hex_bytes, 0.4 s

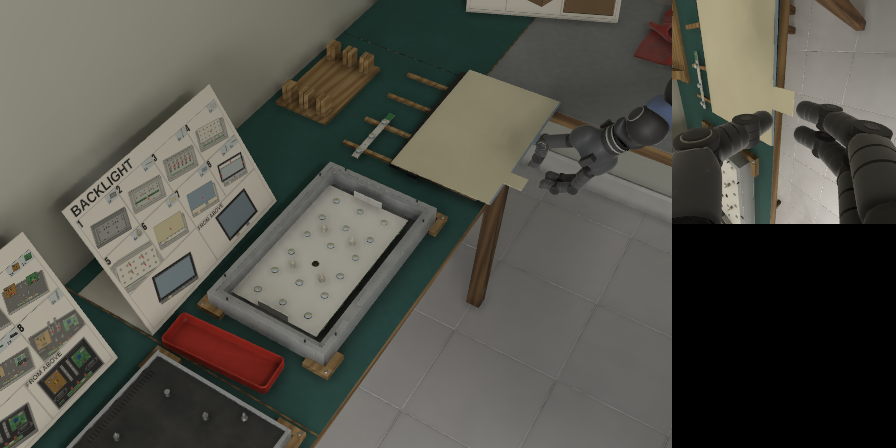R 451 1221 1284, -54 77 34, 65 64 -41, 24, tips 0 -24 176, 15 22 178, -15 22 178. Base. Camera 1304, 0 74 68, 100 0 0

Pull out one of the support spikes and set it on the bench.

8057AA79C7607F8804D778008008008008008008008008007FF7FF7FD
